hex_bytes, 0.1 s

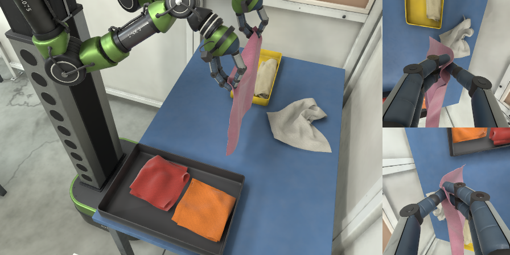R 107 535 620, 29 92 -25, -84 37 39, 0, tips 0 -6 145, 12 3 146, -12 4 148. L 205 537 861, 38 93 -2, 89 -37 -28, 0, tips 0 5 146, 12 -2 147, -12 -3 147. Base. Camera 892, 0 75 66, 100 0 0

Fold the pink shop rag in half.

81F7F980480084E80AFF38008008008008008008008008008057FF80080084C7FAFFF800800800800800800800800800800800800
